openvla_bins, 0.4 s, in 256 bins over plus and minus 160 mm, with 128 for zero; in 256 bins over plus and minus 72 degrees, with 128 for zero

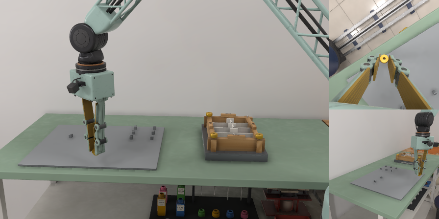R -217 112 1157, 0 95 31, -71 -21 67, 25. Base. Camera 530, 0 -96 -29

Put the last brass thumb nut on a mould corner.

176 80 144 127 99 110 0 128 128 128
